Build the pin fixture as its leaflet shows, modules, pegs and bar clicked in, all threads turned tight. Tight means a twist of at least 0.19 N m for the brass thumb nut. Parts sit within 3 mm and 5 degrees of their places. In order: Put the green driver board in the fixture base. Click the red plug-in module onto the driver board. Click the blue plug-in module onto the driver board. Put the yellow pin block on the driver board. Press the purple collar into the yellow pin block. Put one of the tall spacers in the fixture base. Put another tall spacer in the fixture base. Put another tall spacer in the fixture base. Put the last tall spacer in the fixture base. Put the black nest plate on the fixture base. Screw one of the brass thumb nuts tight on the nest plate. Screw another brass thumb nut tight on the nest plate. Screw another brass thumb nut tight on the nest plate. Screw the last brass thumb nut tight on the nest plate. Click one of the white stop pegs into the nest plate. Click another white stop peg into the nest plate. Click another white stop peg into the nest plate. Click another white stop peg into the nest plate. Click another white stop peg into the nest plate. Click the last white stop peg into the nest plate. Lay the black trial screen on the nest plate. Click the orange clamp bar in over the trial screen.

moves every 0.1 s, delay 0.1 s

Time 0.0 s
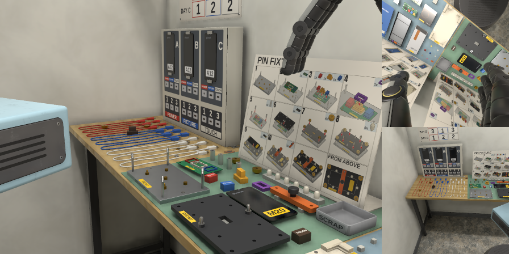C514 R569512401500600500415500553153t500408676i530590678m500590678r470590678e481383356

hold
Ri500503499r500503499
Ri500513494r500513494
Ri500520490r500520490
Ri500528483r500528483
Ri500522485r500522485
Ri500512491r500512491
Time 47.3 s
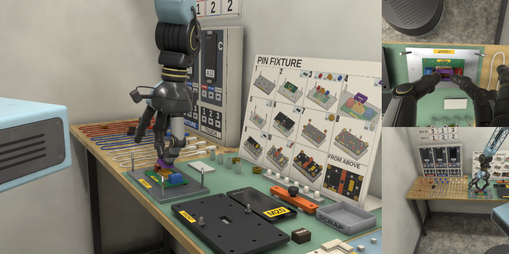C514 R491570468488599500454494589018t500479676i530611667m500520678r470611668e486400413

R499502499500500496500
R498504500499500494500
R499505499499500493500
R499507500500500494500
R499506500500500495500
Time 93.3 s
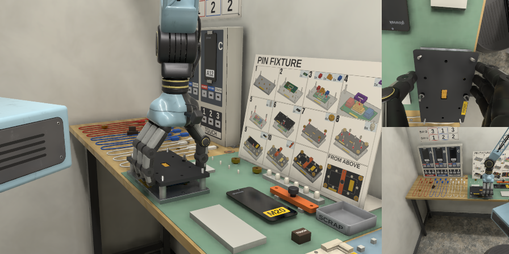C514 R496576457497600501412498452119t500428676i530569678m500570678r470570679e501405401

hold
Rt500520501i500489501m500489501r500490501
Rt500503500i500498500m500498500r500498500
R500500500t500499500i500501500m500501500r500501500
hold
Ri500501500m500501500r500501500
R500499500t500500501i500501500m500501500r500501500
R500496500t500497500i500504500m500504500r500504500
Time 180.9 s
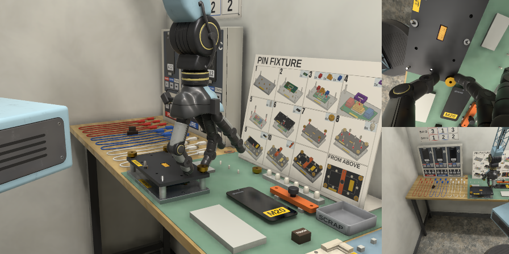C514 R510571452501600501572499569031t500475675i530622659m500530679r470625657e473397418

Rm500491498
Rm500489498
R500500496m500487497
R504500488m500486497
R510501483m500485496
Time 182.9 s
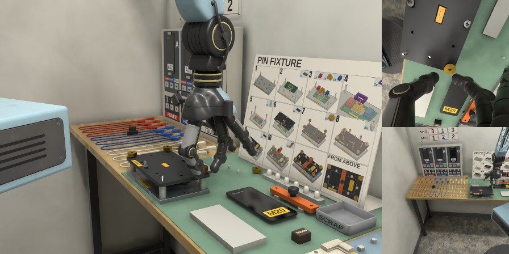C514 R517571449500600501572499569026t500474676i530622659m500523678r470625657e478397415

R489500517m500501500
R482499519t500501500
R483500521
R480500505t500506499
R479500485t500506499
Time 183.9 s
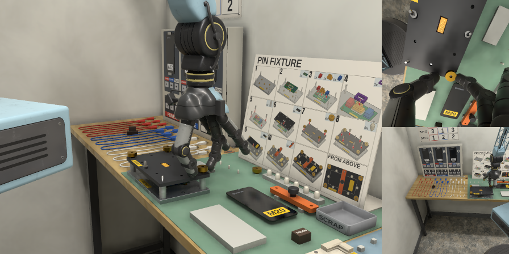C514 R513571449501600500572499569033t500475676i530622659m500531679r470625657e475397416

R521500515m500490498
R508501521m500498499
R489500517m500501500
R481499519t500501500
R482500521t500504499
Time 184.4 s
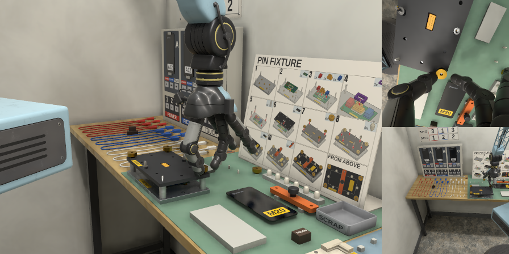C514 R515571454500600500572500569028t500470677i530622659m500522678r470625657e477399418

R481500505t500506499
R479499485t500506499
R493499479t500502500
R511500483
R519501480t500499500m500499500
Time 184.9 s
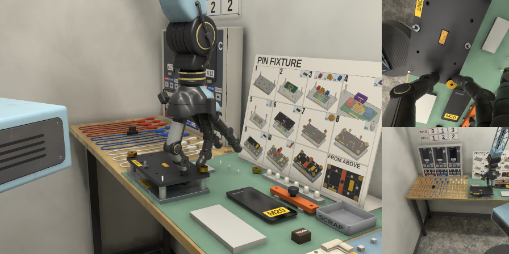C514 R508571453501600501572499569028t500476676i530622659m500527679r470625657e472397418

R517501477m500494499
R519500494m500490498
R521500515m500490498
R508501521m500497499
R489500517m500501500
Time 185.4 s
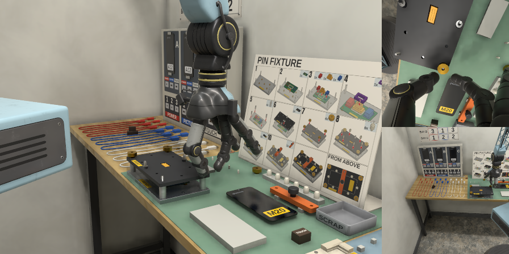C514 R518571452500600500572500569024t500475676i530622659m500521678r470625657e479398416

R481499519e484501513
R482500522e484501514
R481500506t500506499
R479499484
R493499478t500502499
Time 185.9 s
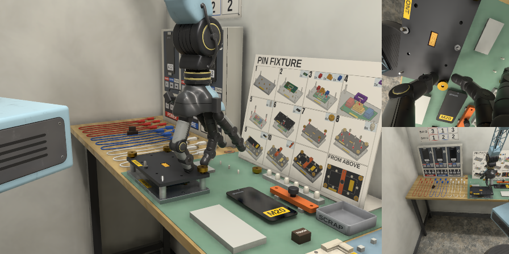C514 R509571457500600500572500569026t500474676i530622659m500523678r470625657e472399421

R510500484
R514501490t500499500
Rm500493498
Rm500491498
Rm500489497
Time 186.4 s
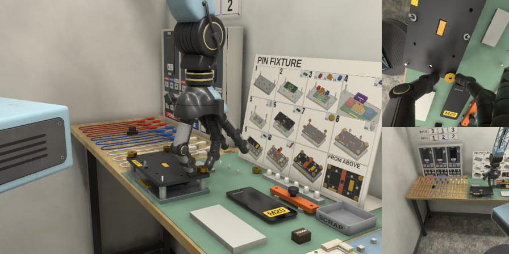C514 R511571451501600501572499569033t500475676i530622659m500531680r470625657e474397417

R500501496m500487497
R504500488m500486497
R510500483m500485496
R518500496m500483496
R521500515m500486496
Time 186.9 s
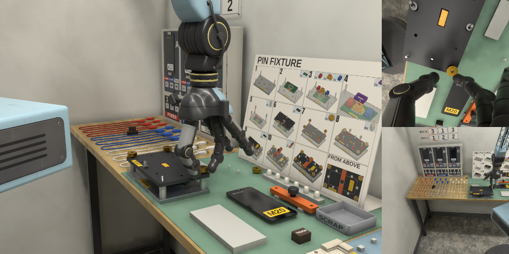C514 R514571447500600500572499569024t500475676i530622659m500522678r470625657e476397415

R506501521m500500501
R488501517m500507502
R481499519m500508502
R483500521t500504499
R481500505t500506499
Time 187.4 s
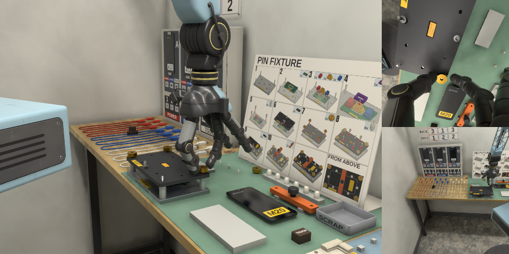C514 R513571457500600500572500569028t500470677i530622659m500521678r470625657e475399420

R479500484t500505499
R493499478t500502499
R511500483t500500499
R519501480t500499500
R519500477
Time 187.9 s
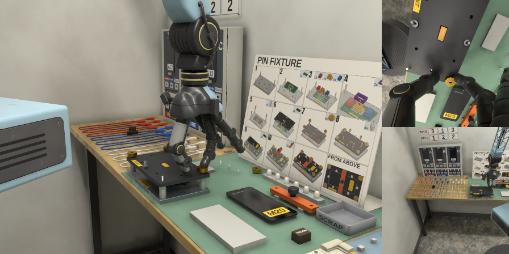C514 R510571452501600501572499570032t500475675i530622659m500531680r470625657e473397418

R520500493m500489498
R521500515
R509501518m500498500
R492500510m500501500
R484500504502500498500
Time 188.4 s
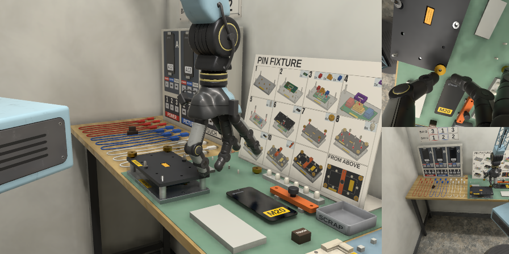C514 R518571452500600500572500569025t500474676i530622659m500522678r470625657e478399417

R486501502503500497500
R493501501
R497501500t500501500
hold
hold
R499501501t500501500i500503497m500498500
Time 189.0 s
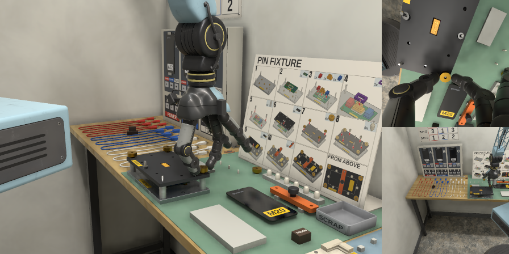C514 R513571453503600502572497569025t500475675i530622659m500523678r470625657e475397417

R499502501t500504500m500495500
R500502501
Ri500503497m500500499
Rt500499500m500498499
R500502500500501500500t500512495i500501499m500478491r500496503
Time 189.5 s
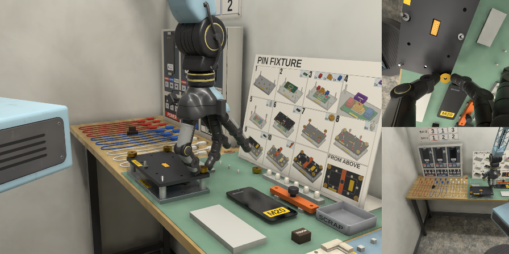C514 R513571453502600502572497569022t500477676i530621660m500522678r470625657e475398418

R500502500500508500500t500525489i500498501m500460480r500493506
R500502500500515499500t500534483i500495504m500450468r500492506
R500502500501519499500i500494505r500492506
R500501500501520500500i500495504r500492506
R500501500500520500500i500496503m500451469r500492505
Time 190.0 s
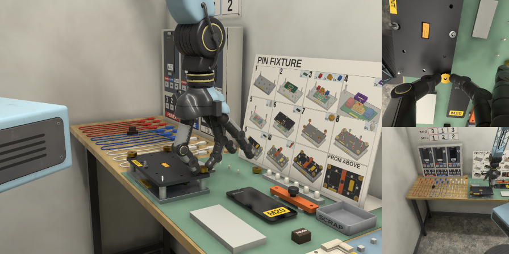C514 R513572453503600502586496552016t500480674i530613667m500518677r470615664e473398420

R500501500500520500500r500492505
R500501500500520499500i500497502r500492505
R500501500500518500500r500492505
R500501500500512500500r500492504
Rt500531484r500492504
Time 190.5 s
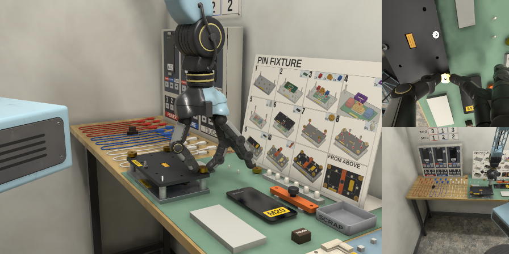C514 R513572453503600501598497521016t500480674i530608670m500519677r470603672e469398423

Rr500493504
hold
R500501500500502500500
R500501500500508500500
R500501500500514500500
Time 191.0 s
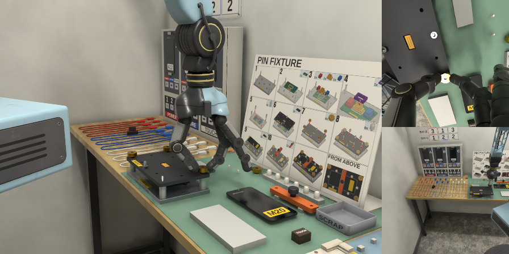C514 R513572453503600501598497518016t500480674i530608670m500518677r470595676e468399424

R500501500500517500500
R500501500500518499500
R500502499500518499500
R500502499500516500500
R500501499500510500500
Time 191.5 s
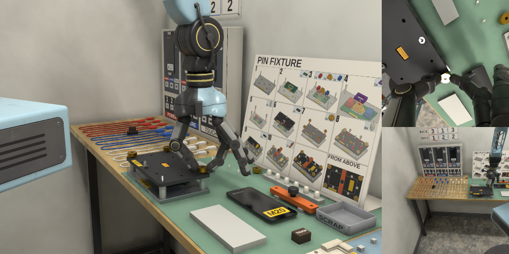C514 R513572453504600500599496489016t500480674i530608670m500519677r470595677e464399427

R500501500500505500500
hold
hold
R500501500500501500500t500517493m500472488
R500500500500500500500t500501500m500499500
Rt500499500m500500501
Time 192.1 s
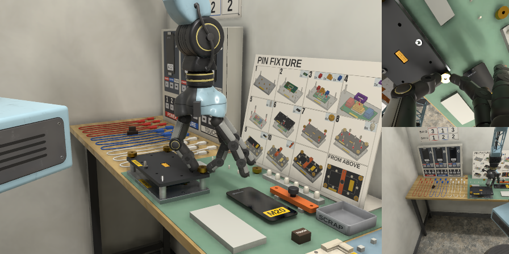C514 R513572453503600500599497484016t500480674i530608670m500519677r470595677e464400428

Rm500500499
Rt500500499m500500499
R500500500t500499500
R500496500t500496500m500502500
R500492500m500502500
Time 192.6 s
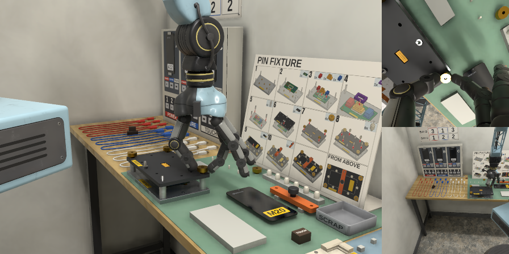C514 R513571453503600500599497484022t500477674i530608670m500522678r470595677e464400428

R500489500
R501487500500498500500i500508494m500503500r500514492
R505488504499489500500t500498501i500509493r500522487
R509491508498478500500i500509493r500523485
R514495512497470500500i500510491r500515489
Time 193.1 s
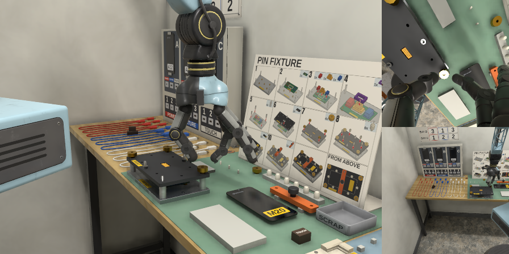C514 R514566454504600500599496490028t500474675i530613667m500525678r470606671e461396425

R517496515497465500500i500509493m500501500r500510492
R518497515497462500500
R519498516498462499500t500499500r500504497
R519499516498463499500
R519499516498463498500
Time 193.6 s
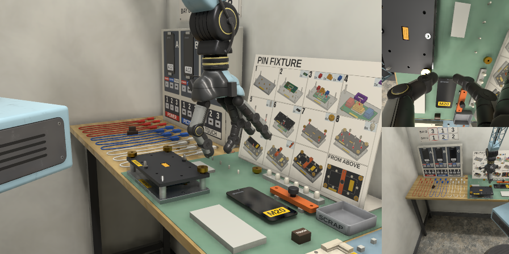C514 R524564462506600497581497559031t500472675i530625657m500526678r470625657e468398424

R519500516498463498500
R518500515498463498500
R518500515499463497500
R518500515500463497500
R518501515500463497500
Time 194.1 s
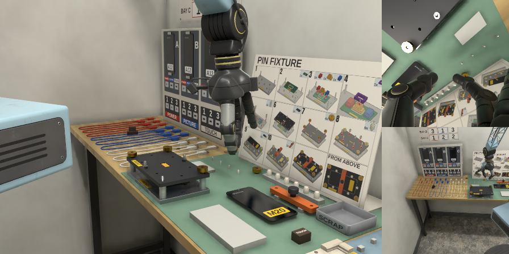C514 R534564471511599499523499597032t500471676i530624657m500526678r470625657e477402422

R519502515500463497500
R518504515501463497500
R518505515501462496500
R518508514502462496500
R517512513502463497500
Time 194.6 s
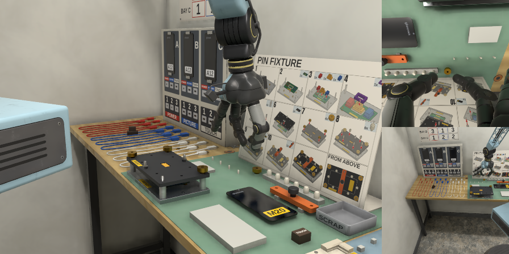C514 R544566479515599508453500588032t500471676i530624657m500526678r470625657e489405417

R514516509502463498500
R510518507503465498500
R506517504503474499500
R502514501502485499500
R500508500501494500500
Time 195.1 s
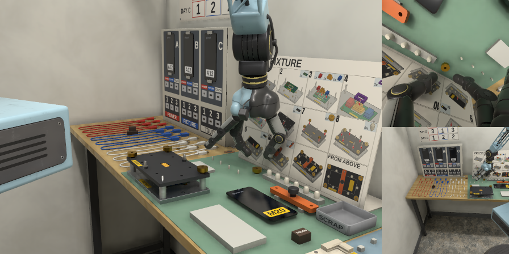C514 R549574483510598518412500547032t500471676i530624657m500526678r470625657e508415408

hold
R500500500501500500500
hold
hold
R500508499
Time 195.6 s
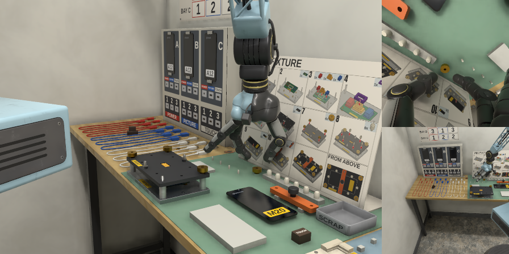C514 R549576483510598520410500544032t500471676i530624657m500526678r470625657e510416407

R500515499
R500518500
R500514500
R500510499
R501506499
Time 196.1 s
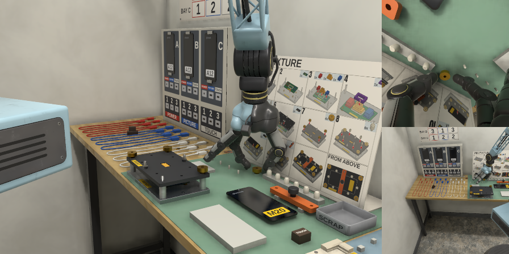C514 R549583483510598520410500544032t500471676i530624657m500526678r470625657e512420410

R500502500
hold
Rt500499501
hold
R500501500t500500501m500499500
Rt500504500m500496500
hold
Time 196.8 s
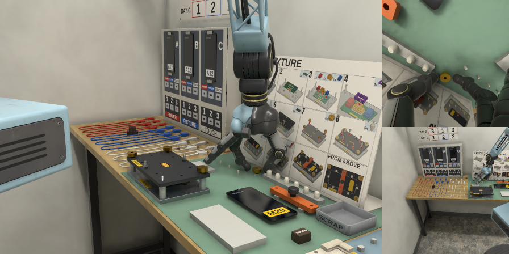C514 R549583483510598520410500545031t500472676i530624657m500526678r470625657e512421411

Rt500505500m500496500
Rm500496500
Rt500504500
Rt500502499m500497499
Rt500505498i500497503m500493497r500497503
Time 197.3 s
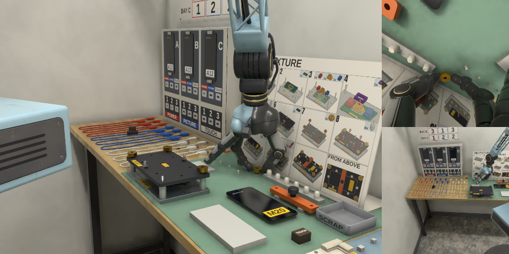C514 R550583483510598520410501545023t500476676i530624657m500521678r470625657e512421411

R499501500t500507498i500493506m500489496r500492507
R499499500i500492506r500491508
R499495500500500500500i500492506r500491507
R500489500i500492506m500493498r500491506
R499481499t500503499i500492505m500497499r500493505
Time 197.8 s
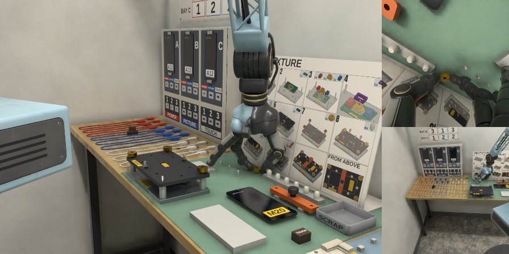C514 R549583483510598520410500544019t500477675i530616664m500519677r470616665e512420410

R494469495t500502499i500492505r500495503
R488458491m500497499r500496502
R477460484500499500500i500497502m500496499r500499500
R468470478t500504499i500497502m500495499r500497501
R462483473i500495503m500494498r500495503
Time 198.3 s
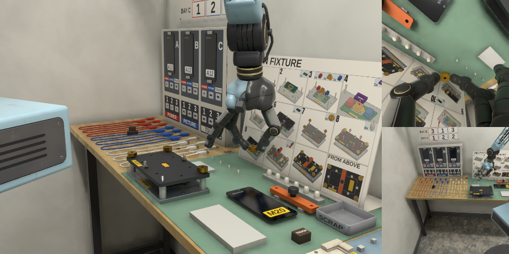C514 R544566479511597520410501544020t500477675i530607670m500520677r470607670e504408402

R458491470500499501500t500505499i500494503m500492498r500492504
R457497470t500504499i500494503m500494498r500492504
R457499469499499501500t500505499i500495503m500493498r500494503
R457500469499499500500t500506498i500495502m500492497r500496502
R457501470t500503499i500497501m500495499
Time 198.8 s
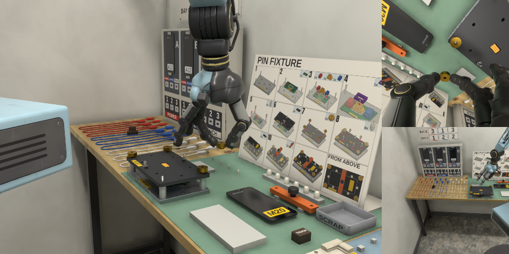C514 R522561464510597520410500543019t500477676i530599674m500519677r470598674e489394396

R457501470499499501500t500502499i500502499m500497499r500503499
R458501470499499501500i500507497r500506497
R461503471i500508496r500507496
R463506474500499500500i500506497r500506497
R472508481r500504498
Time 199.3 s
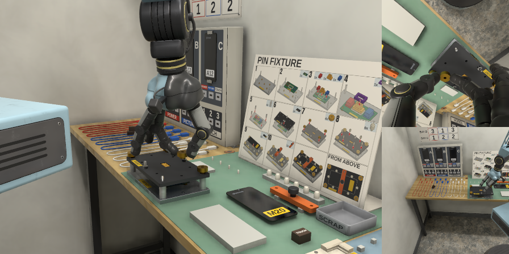C514 R499561448510597520409501542020t500477676i530602673m500520678r470602673e473386396

R486509490499499501500
R496508497i500502499r500501499
R500505499
hold
hold
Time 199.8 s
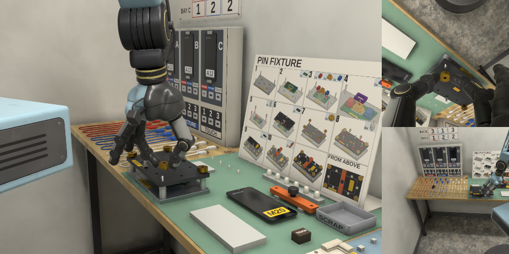C514 R492565443509598520409500540020t500477675i530607671m500520678r470606671e468386401

R500500499
R498504496500500499500
R497507494
R498507496500500499500
R501505498
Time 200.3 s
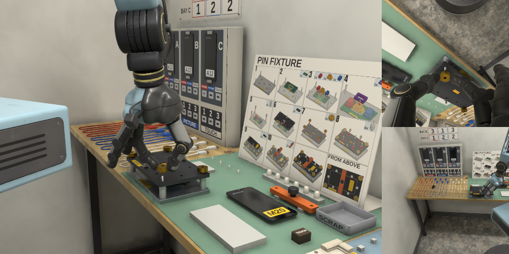C514 R491567441510597520408501540020t500477675i530607670m500520678r470606670e467387404

R500504500
R500504500
R500504500
R500504500
R500504500
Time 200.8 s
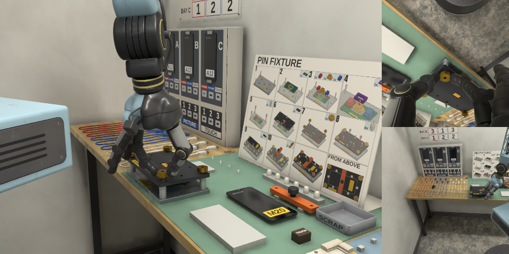C514 R491570441510597520409501540020t500477675i530607670m500520678r470606670e467389408

R500503500
Rt500503500i500500499m500495499r500501500
Rt500504499i500499500m500494498r500499501
Ri500497502m500492498r500496502
Rt500505498i500493504m500491497r500493504
Rt500504499i500494503m500493498r500496502
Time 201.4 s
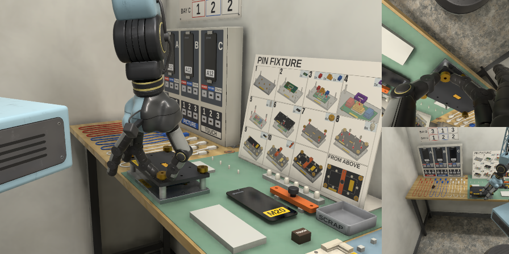C514 R491571441510597520409501540019t500478675i530606671m500520677r470605671e467390410

Rt500501500i500500499m500498500r500501499
R500501500t500499500i500505497m500501500r500505497
hold
Rt500499500m500501500r500503499
R498501500499500502500t500499500
